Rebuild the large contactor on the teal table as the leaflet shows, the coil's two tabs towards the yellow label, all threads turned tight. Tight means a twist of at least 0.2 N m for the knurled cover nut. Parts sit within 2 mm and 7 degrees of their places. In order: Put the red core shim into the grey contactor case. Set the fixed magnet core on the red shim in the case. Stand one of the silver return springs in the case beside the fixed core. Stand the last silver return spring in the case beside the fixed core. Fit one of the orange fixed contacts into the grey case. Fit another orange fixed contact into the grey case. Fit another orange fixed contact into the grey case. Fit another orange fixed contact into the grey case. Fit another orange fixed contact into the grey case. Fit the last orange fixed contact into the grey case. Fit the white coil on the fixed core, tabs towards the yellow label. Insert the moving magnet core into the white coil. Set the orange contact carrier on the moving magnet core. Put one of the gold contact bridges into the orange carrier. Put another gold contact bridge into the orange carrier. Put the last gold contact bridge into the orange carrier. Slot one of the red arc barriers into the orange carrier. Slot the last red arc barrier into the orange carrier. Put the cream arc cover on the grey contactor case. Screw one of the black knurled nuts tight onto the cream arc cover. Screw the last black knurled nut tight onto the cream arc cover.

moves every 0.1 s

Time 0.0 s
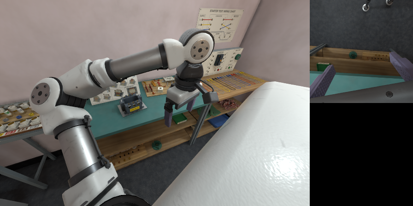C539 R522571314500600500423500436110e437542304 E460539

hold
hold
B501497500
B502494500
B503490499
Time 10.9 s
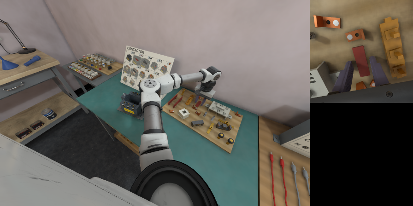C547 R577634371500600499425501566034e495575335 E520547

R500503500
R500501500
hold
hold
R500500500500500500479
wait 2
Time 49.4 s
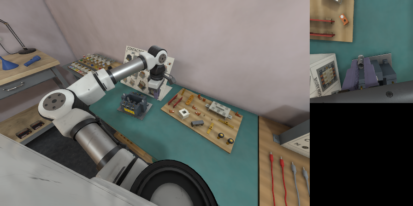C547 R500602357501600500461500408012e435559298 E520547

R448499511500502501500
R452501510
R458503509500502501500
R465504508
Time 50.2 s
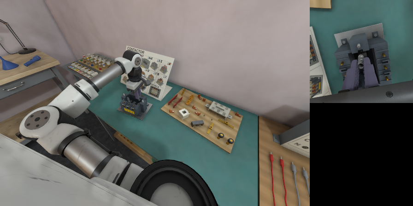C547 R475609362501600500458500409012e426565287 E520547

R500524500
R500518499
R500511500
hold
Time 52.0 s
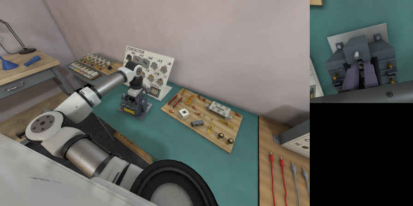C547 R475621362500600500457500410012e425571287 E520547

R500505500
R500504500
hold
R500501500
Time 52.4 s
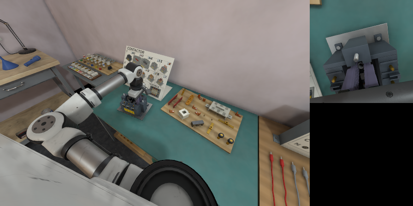C547 R475622362500600500457500409012e425571287 E520547

hold
hold
R500500500500500500510
R500500500500500500506
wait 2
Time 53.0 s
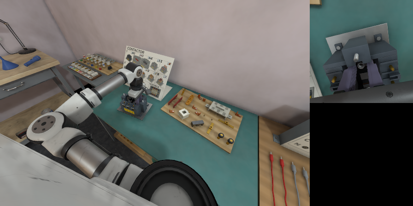C547 R475622362500600500457500409022e425571287 E520547

hold
hold
R500499500
R500491500
R500481500
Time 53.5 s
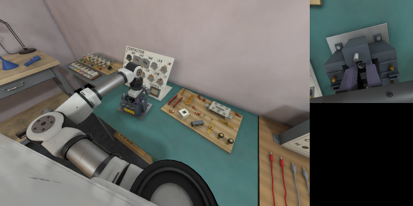C547 R475621362500600499457500409018e425571287 E520547

R500473501
R501472501e503490503
R508477502
R518485502
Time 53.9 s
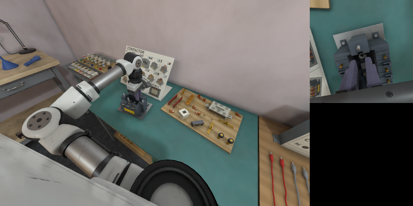C547 R476610362500600500457500410018e427566288 E520547

R532491505
R543496506
R551499508
R555500508
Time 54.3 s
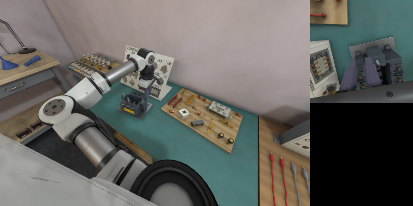C547 R493607364500600499457499410018e434563298 E520547

R557501509
R557502509
R556503508
R556504508500501499500
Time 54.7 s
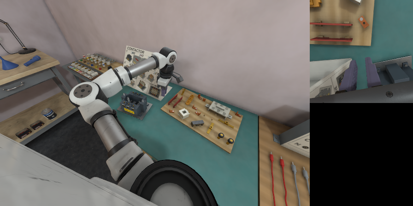C547 R517608368500600499457499410018e447562312 E520547

R556504509
R557505509
R557505508
R556506508
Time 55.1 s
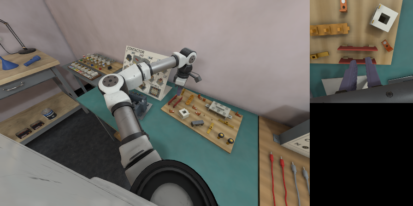C547 R538610371500600499457499410018e465562324 E520547

R556506509501501500500
R556508509
R556509508
R555510508
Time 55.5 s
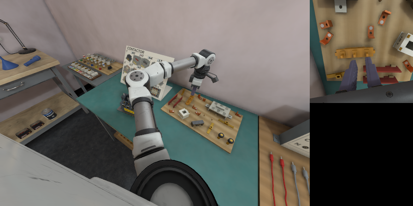C547 R565613375500600499456499410018e486563332 E520547

R552513508
R547515507
R536518506
R526519505
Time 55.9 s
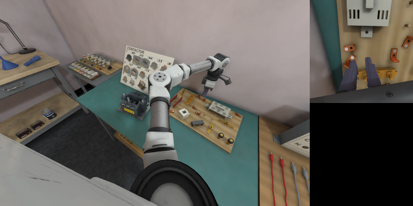C547 R585620377500600498456499410018e506566334 E520547

R514518503501501499500
R506516501
R501509500
hold
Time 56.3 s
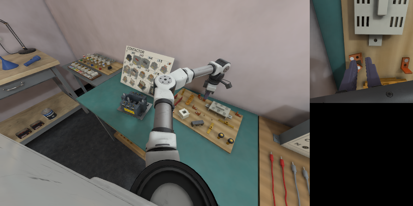C547 R589626378501600499455500411018e510570335 E520547

hold
R499500500
R499501500
R500504500
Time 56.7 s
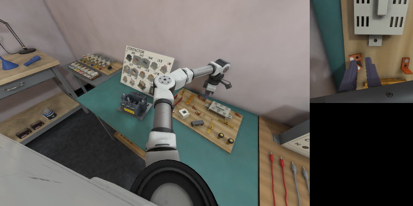C547 R589626378501600499455500411018e509570335 E520547

R500508500
R500510500
R499510500
R500509500
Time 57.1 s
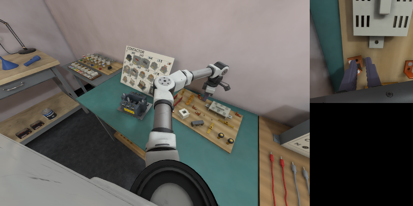C547 R589630378501600499455500411018e509572335 E520547

R500507500
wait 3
R500500500500500500483
hold
hold
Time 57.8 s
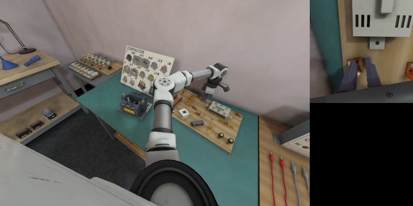C547 R589632378501600499455500411018e509572335 E520547

hold
hold
hold
hold
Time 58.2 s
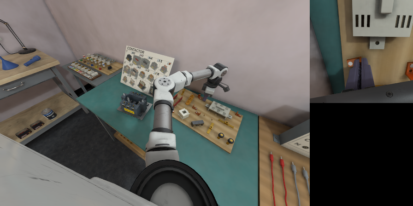C547 R589632378501600499455500411003e509572335 E520547

hold
R500495500
R500486500
R500476500
R500470500
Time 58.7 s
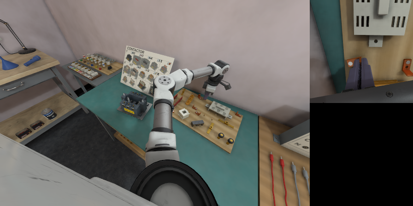C547 R589626378501600499455500411003e509570335 E520547

R494471499500499501500
R484474496
R470479493
R458482490
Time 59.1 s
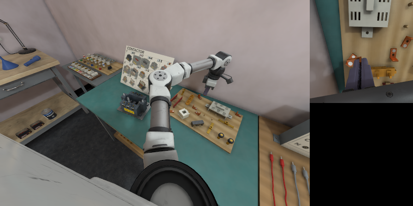C547 R582615376500600500456500410003e503564334 E520547

R450485488
R447488487499500500500
R447490487
R446492486
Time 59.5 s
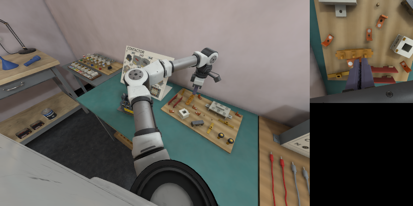C547 R560610371501600500456500410003e481560330 E520547

R445493486499499500500e450500481
R445494487e451502478
R446495487
R446495486
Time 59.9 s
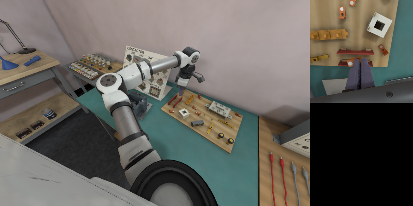C547 R537607366501600500457500410003e460560321 E520547

R446495487
R445496487
R445497487
R445497487
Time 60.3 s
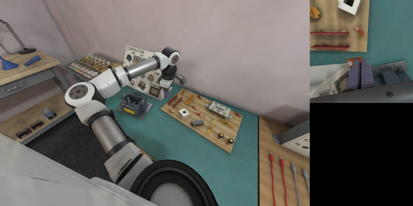C547 R514605360501600500457500410003e442561307 E520547

R446497487
R446497487
R446499487500499500500e474497459
R446500487e477490456
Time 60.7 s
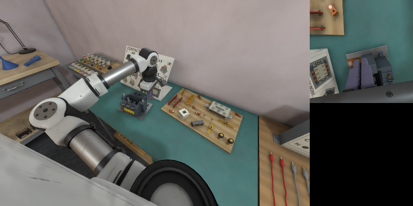C547 R491604355501600500457500410003e429561290 E520547

R450500487
R455501489
R463505491
R471508493
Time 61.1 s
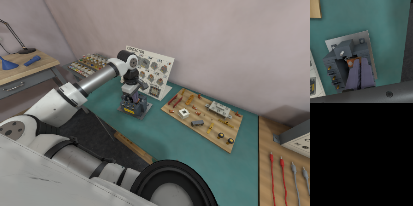C547 R471605350501600500457500410003e422561276 E520547

R482510496
R492513498
R499511500
R501506500
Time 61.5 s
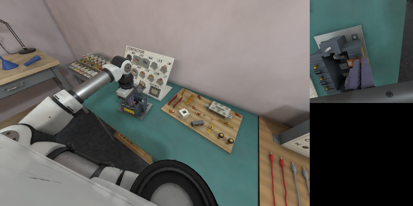C547 R466610349501600500457500410003e420564272 E520547

hold
R500500500
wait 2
R500501500
R499502500
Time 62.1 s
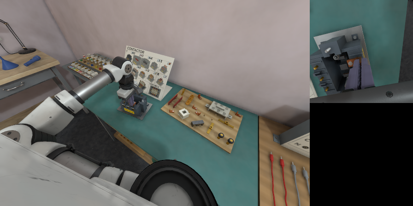C547 R467610349501600500457500410003e420564273 E520547

R500503500
R500502500
R500502500
R500502500
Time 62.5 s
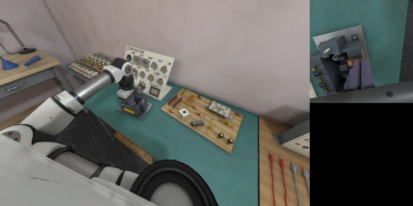C547 R466611349501600500457500410003e420565272 E520547

R500504500
R500505500
R500505500
R500504500
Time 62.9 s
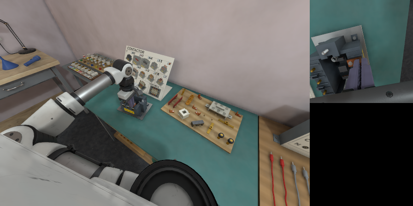C547 R466613349501600500457500410003e420566272 E520547

R500503500
R500502500
hold
hold
R500501500500500501513
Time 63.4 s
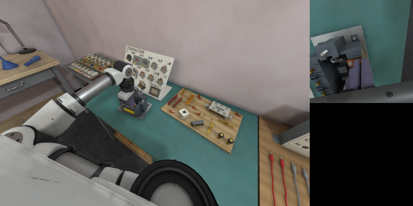C547 R466614349501600500457500410003e420566272 E520547

hold
hold
hold
hold
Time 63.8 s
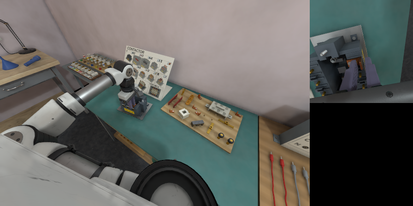C547 R466614349500600500457500409016e420566273 E520547

hold
R500499500
R500492500
R501485500
R506485501500505500500
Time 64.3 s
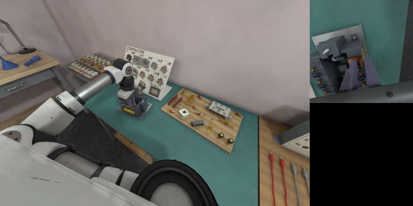C547 R467611349500600500457500410016e420565273 E520547

R512490502500511500500
R522497502500516500500
R533502503500520500500
R544506504500524500500
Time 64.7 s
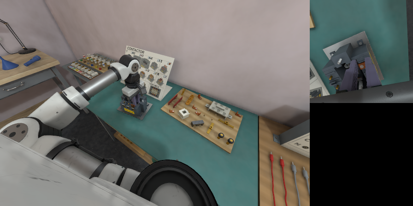C547 R476609350500600500439500421016e422564278 E520547

R551508505500527500500
R556510506500529499500
R559512506500530499500
R556513506500528500500
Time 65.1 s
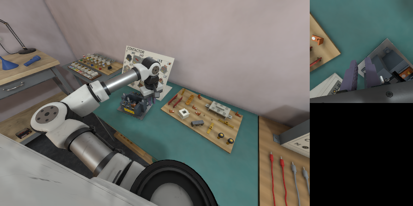C547 R499613352500600500412500453016e430566294 E520547

R551514505500526500500
R544514504500524500500
R537514503500521500500
R529514503500518499500
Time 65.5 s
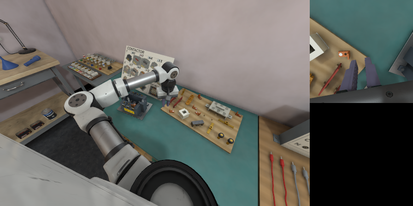C547 R518619354500600500401499487016e441569308 E520547

R521515502500514499500
R511515501500509500500
R504513500500505500500
R501508500
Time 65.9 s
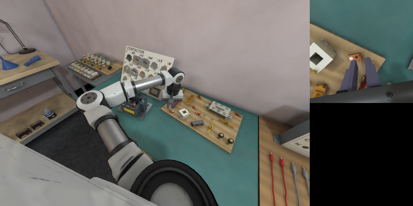C547 R524625355500600499400500502016e445572312 E520547

hold
R500500500
hold
hold
R501504500
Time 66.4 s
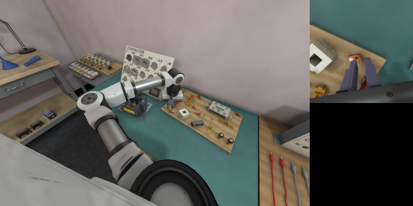C547 R524626355500600500400500502016e445572312 E520547

R501508500
R501510500
R500510500
R500508500
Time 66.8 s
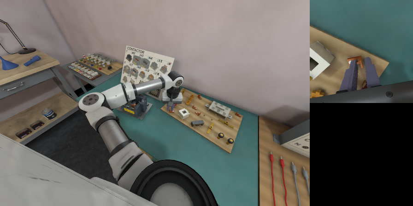C547 R524630355500600499400500502016e445574312 E520547

R500506500
hold
R500501500
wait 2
R500500500501500500484
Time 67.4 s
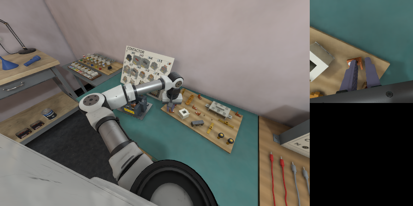C547 R524631355500600500400500502016e445575312 E520547

hold
hold
hold
hold
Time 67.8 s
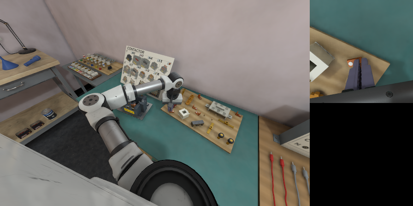C547 R524631355500600500400500502004e445575312 E520547

hold
R500495500
R500487500
R500478501
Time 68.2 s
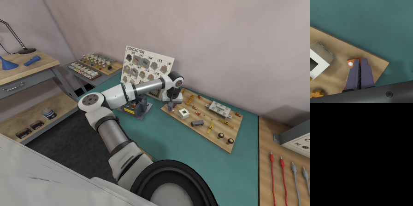C547 R524629355500600500400500502003e445574312 E520547

R500472501500499500500
R495471500499495500500
R486474500499490500500
R473476499500484500500
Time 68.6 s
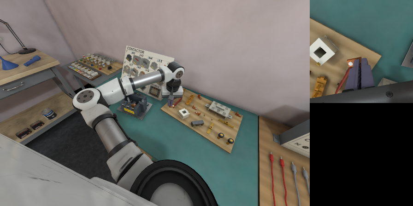C547 R522617355500600500400500495003e443568310 E520547

R461477499500479500500
R451478498500476500500
R444480498500474500500
R439483498500473500500
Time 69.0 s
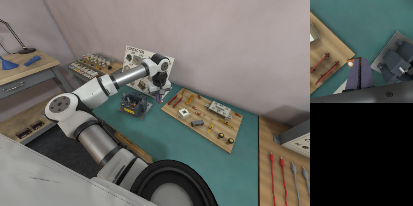C547 R502608354501600500408501462003e433563297 E520547

R437487498500472500500
R440493498499473500500
R444497498499474500500
R450500498500477501500
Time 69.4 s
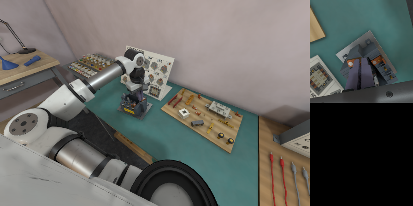C547 R477604353501600500430501429003e424562281 E520547

R457502498500480501500
R466505499500482501500
R473507500500484500500
R483509500500488500500
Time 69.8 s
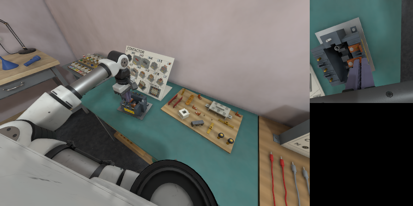C547 R461606353501600500452500412003e421562273 E520547

R492511499500493500500
R498510499
R500505500
hold
